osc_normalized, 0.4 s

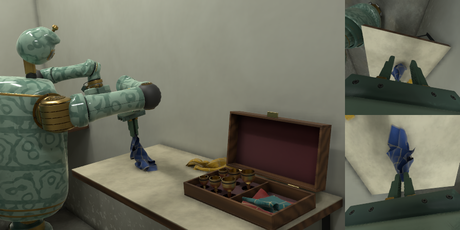R 498 13 146, 9 8 -99, -100 -2 -9, 9. L 470 224 214, 5 -24 -97, 100 3 4, 39. Base. Camera -373 -1504 586, 57 80 -21, 80 -59 -8

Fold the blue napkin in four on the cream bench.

[-0.004, 0.167, -0.131, 0.000, 0.000, 0.000, 0.91, -0.002, 0.081, -0.016, 0.000, 0.000, 0.000, 0.29, 0.000, 0.000, 0.000]
